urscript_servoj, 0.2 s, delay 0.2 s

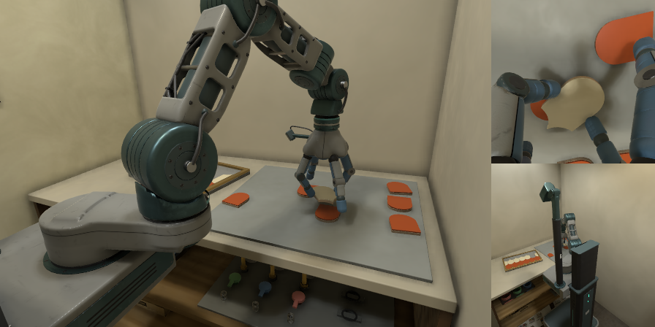R joints 73 -50 28 99 1 53 31, 479 -323 61, 0 -1 -100, 57 -82 0, 51, tips 0 -34 157, 101 0 155, 0 36 158, -98 0 156. Torso joints 587. Base. Camera -218 -453 379, 84 43 -33, 43 -90 -5
servoj([1.2751, -0.8640, 0.4831, 1.7267, 0.0127, 0.9322, 0.5432])
rq_move(174)
set_thumb([0.000, -0.034, 0.157])
set_index([0.101, 0.000, 0.155])
set_middle([0.000, 0.036, 0.158])
set_ring([-0.098, 0.000, 0.156])
set_torso([0.587])
set_base([0.000, 0.000, 0.0000])

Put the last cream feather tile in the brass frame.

servoj([1.1778, -1.0571, 0.4082, 1.8456, 0.0239, 0.8877, 0.1335])
rq_move(197)
set_thumb([0.000, -0.025, 0.154])
set_index([0.099, 0.000, 0.155])
set_middle([0.000, 0.022, 0.153])
set_ring([-0.097, 0.000, 0.156])
set_base([0.000, 0.000, -0.0005])
